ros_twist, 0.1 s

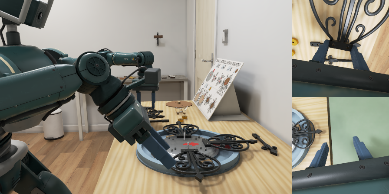R 472 -335 945, 64 6 -77, 8 -100 0, 59. L 431 278 888, 0 1 -100, -98 17 0, 51. Base. Camera 443 -776 1148, -1 98 -20, 100 1 -3

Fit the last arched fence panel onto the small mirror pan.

right_twist: {linear: {x: 0.000, y: 0.000, z: 0.000}, angular: {x: 0.00, y: 0.00, z: 0.00}}
right_gripper: {position: 0.059}
left_twist: {linear: {x: 0.035, y: -0.147, z: -0.002}, angular: {x: -0.03, y: -0.04, z: -0.73}}
left_gripper: {position: 0.041}
cmd_vel: {linear: {x: 0.000, y: 0.000}, angular: {z: 0.00}}
